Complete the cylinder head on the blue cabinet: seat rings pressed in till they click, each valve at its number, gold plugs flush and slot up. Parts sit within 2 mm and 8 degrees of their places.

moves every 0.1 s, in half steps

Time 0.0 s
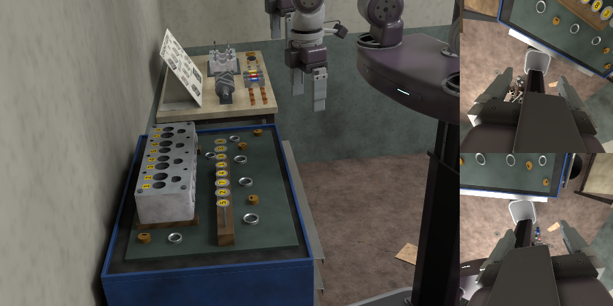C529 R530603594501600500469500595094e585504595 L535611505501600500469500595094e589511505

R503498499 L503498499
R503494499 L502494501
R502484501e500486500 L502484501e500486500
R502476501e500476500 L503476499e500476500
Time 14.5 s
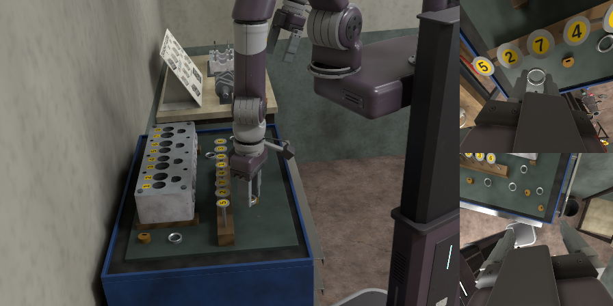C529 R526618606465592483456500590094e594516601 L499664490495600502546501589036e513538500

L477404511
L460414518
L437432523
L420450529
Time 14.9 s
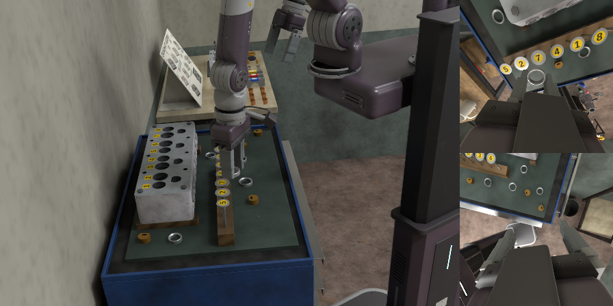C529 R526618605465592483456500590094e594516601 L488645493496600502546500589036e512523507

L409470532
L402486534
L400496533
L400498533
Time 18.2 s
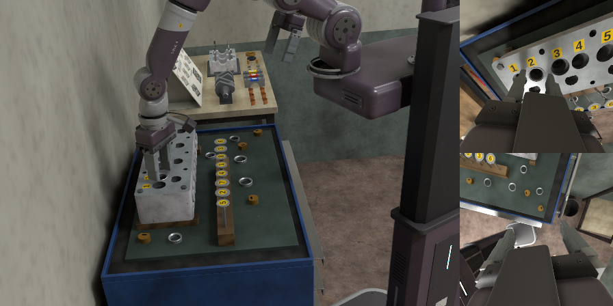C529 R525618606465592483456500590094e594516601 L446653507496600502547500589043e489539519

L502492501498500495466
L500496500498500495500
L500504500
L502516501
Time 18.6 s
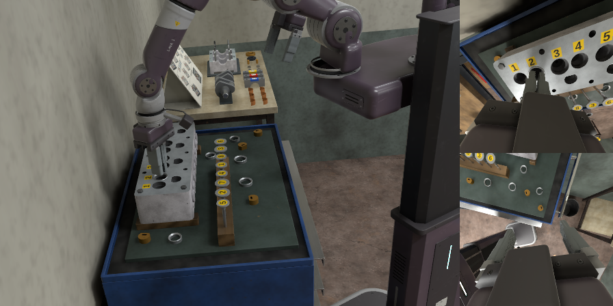C529 R526618606465592483456500590094e594516601 L446652507500600500547500588007e489540520

L502524501
L502524501
L502522501
L502528501
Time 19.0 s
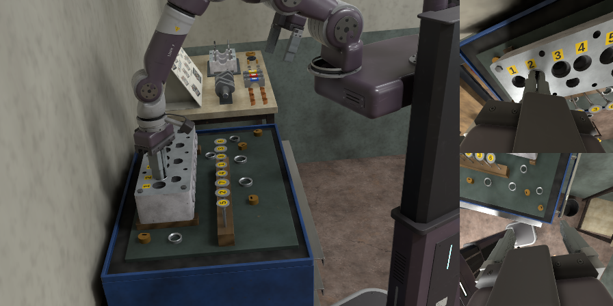C529 R526617606465592483456500590094e594516601 L446654507499600500547501588007e487543520

L502530501
hold
hold
L502518501
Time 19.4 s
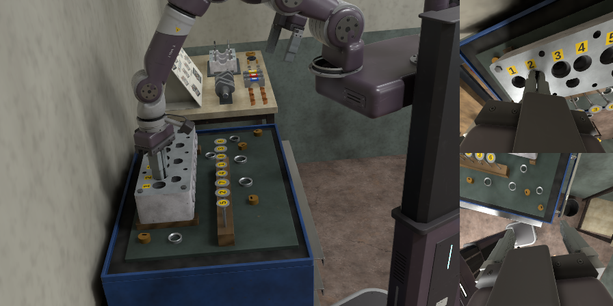C529 R526618606465592483456500590094e593516601 L446655507499600500547501588007e487543520

L504504501
L510476508
L521450520
L542442544500492500500
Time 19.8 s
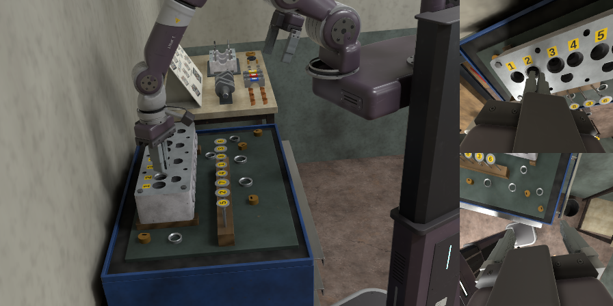C529 R525618605465592483456500590094e594516601 L447649510500600500546500589007e490538521

L566456567500482500540
L574474581500476500540
L573490582500474500537
L571498582503474499500
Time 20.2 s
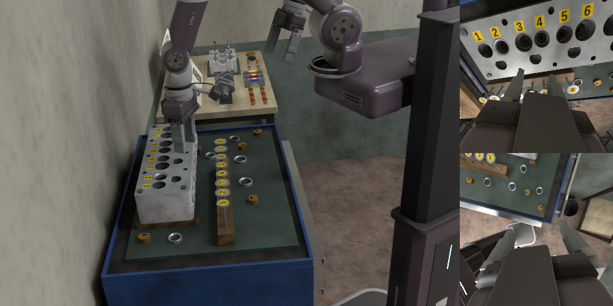C529 R526617606465592483456500590094e594516601 L461644524499600499532501595050e497527531

L571500582503474499500
L573500582501472498500
L575500583500472500500
L575502583500472500500
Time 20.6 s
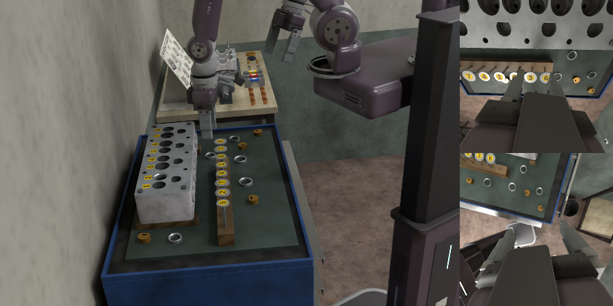C529 R525618606465592483456500590094e594516601 L477645543499600498510502599050e502522542

L576508581502474501500
L569528577502480501500
L561550568503486499500
L547574552503492499500
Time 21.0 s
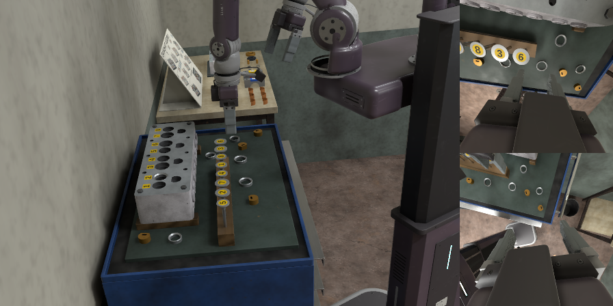C529 R526618606465592483456500590094e594516601 L490652558500600498497502600050e504524554

L534590537
L525592519
L514582507
L506558500
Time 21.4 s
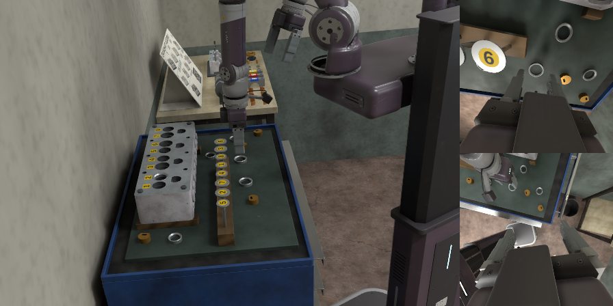C529 R526618606465592483456500590094e594516601 L494670562500600498496502600050e505542559

L504534499
L504516499
hold
hold
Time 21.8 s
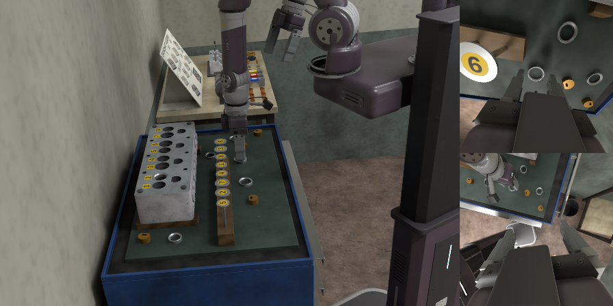C529 R525618606465592483456500590094e594516601 L494674562500600498497502600050e505547559

hold
hold
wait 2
L501498498
hold
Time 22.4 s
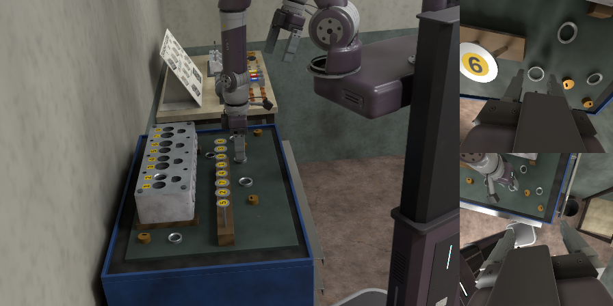C529 R525618606465592483456500590094e594516601 L494674562500600498497501600050e505547559

hold
hold
L503508497500498500500
L503516497
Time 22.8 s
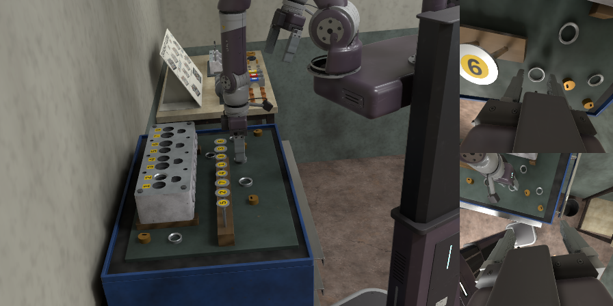C529 R525618606465592483456500590094e594516601 L494675562500600498496502600050e505548559

L503518499
L503516499
L504510499
L503504499
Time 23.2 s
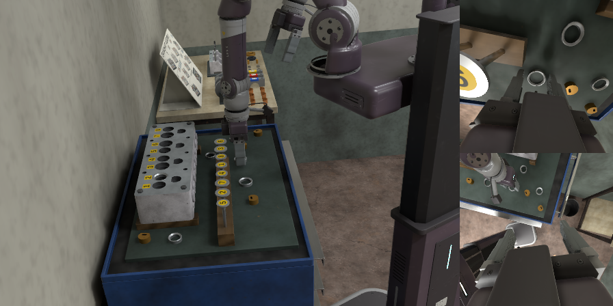C529 R525618606465592483456500590094e594516601 L494678562500600498496502600050e505551559

hold
hold
L502498501500500500460
L502498501500500500460
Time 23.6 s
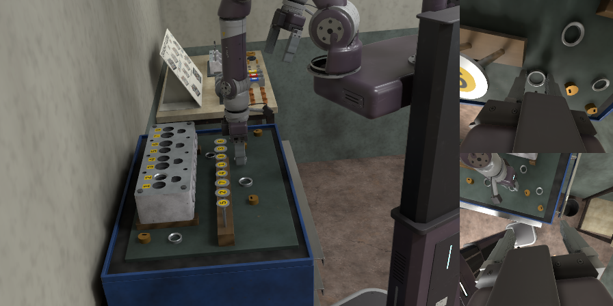C529 R525618606465592483456500590094e594516601 L494678562500600498496502600035e505552559

L503498499499500502460
hold
hold
L503488499
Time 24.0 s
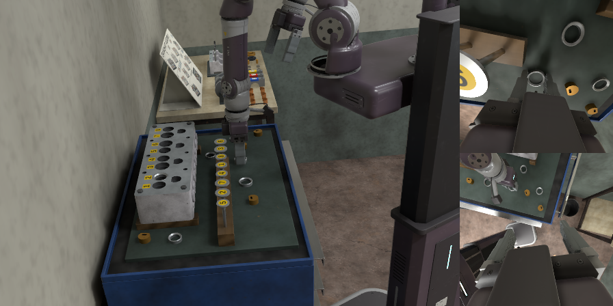C529 R526618606465592483456500590094e594516601 L494678562499600498496502600035e506552559

L503474499
L503454499
L503434499
L496416501
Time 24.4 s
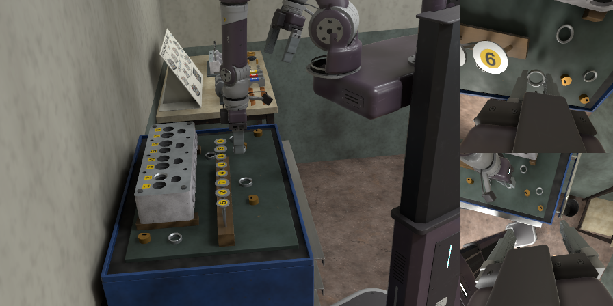C529 R525618606465592483456500590094e594516601 L493669562499600498496502600035e507543558

L483406500501500498500
L462412500
L441426499
L422448500
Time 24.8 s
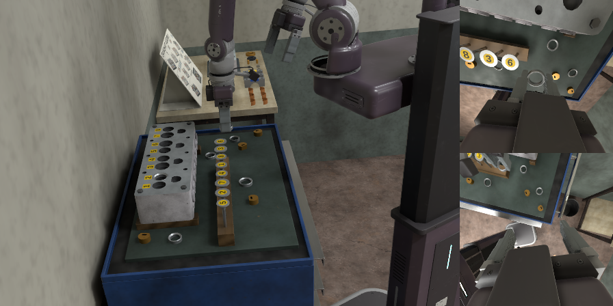C529 R525618606465592483456500590094e594516601 L483650562500600499496501600035e504527557

L409466500503500499500
L404482501
L401492499
L399498499
